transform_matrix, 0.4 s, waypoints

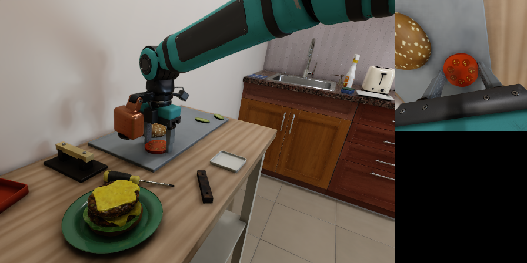R 646 -287 23, 0 0 -100, -98 21 0, 68. Camera 361 264 331, 27 -88 -39, -94 -33 9
matrix: -0.212 -0.977 0.000 0.646 -0.977 0.212 -0.004 -0.287 0.003 -0.001 -1.000 0.023; gripper: 0.068

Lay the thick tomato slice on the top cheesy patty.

matrix: -0.213 -0.977 -0.001 0.646 -0.977 0.213 -0.001 -0.288 0.001 0.001 -1.000 0.032; gripper: 0.067
